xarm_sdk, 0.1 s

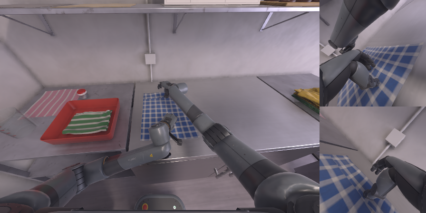R 805 -19 35, 37 22 -90, 77 47 43, 64, tips 17 6 124, 27 87 125, 6 87 125, -16 87 121. L 488 -70 24, 27 -10 -96, -88 38 -29, 38, tips 16 -22 123, 26 -77 124, 6 -77 124, -15 -76 121. Base. Head 0 46. Camera 129 0 557, 70 0 -72, 0 -100 0
right.set_servo_cartesian([804.7, -19.2, 34.7, 154.5, 0.1, 121.4])
right.set_gripper_position(569)
right.move_thumb(17.2, 6.2, 123.5)
right.move_index(27.2, 86.9, 125.0)
right.move_middle(5.6, 87.1, 124.7)
right.move_ring(-16.2, 87.4, 121.3)
left.set_servo_cartesian([488.2, -69.6, 23.7, -163.2, 1.0, -112.9])
left.set_gripper_position(333)
left.move_thumb(16.3, -22.5, 123.4)
left.move_index(26.2, -76.6, 124.5)
left.move_middle(5.6, -76.6, 124.4)
left.move_ring(-15.2, -76.5, 121.5)
base.move(0.0, 0.0, 0.0)
head.move(0.1, 45.8)

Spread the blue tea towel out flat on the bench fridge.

right.set_servo_cartesian([808.9, -20.2, 31.6, 154.1, 0.3, 121.4])
right.set_gripper_position(583)
right.move_thumb(16.8, 4.4, 123.5)
right.move_index(27.3, 86.9, 125.0)
right.move_middle(5.6, 87.4, 124.7)
right.move_ring(-16.6, 88.0, 121.3)
left.set_servo_cartesian([471.1, -70.6, 17.5, -164.0, 0.9, -112.9])
left.set_gripper_position(444)
left.move_thumb(18.2, -9.4, 124.4)
left.move_index(26.2, -77.4, 124.2)
left.move_middle(5.6, -76.4, 124.4)
left.move_ring(-15.4, -76.2, 121.5)
head.move(0.3, 45.8)
